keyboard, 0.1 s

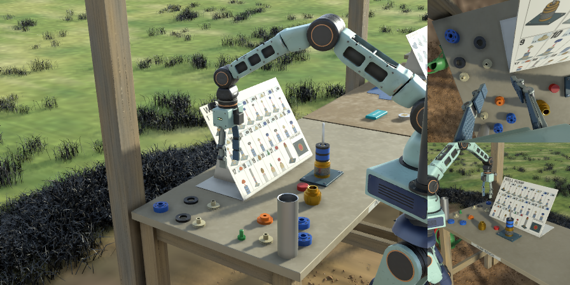R 24 679 1660, 0 100 0, 58 0 82, 66. Base. Camera 1656, -2 35 94, 100 4 0

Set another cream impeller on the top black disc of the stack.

> a14 f16 s2
